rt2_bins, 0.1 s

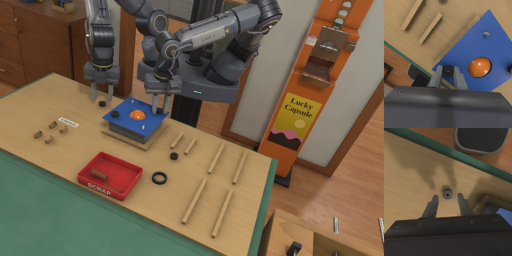R 438 -258 51, 0 0 -100, -24 97 0, 43. L 481 -38 90, 0 0 -100, 43 -90 0, 25. Base. Camera 1283 116 634, -81 -3 -59, -17 97 18

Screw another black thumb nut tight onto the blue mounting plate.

0 128 128 128 128 128 128 156 127 128 128 128 128 126 255 128 128 128
